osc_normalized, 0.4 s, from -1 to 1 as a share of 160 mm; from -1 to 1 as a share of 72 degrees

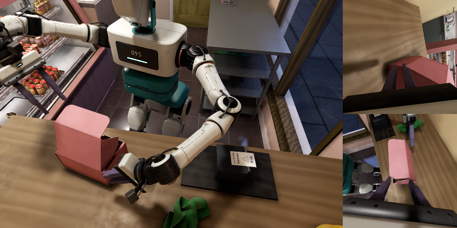R 511 -114 279, -2 43 -90, 97 -19 -12, 62. L 602 143 119, 8 -76 -65, 1 -65 76, 20. Base. Camera 811 452 767, -63 -27 -73, -40 91 1

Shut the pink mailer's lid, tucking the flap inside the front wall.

[0.068, 0.446, -0.013, 0.060, 0.012, 0.141, 0.04, 0.160, -0.209, -0.117, -0.127, 0.048, -0.052, 0.69, 0.000, 0.000, 0.000]
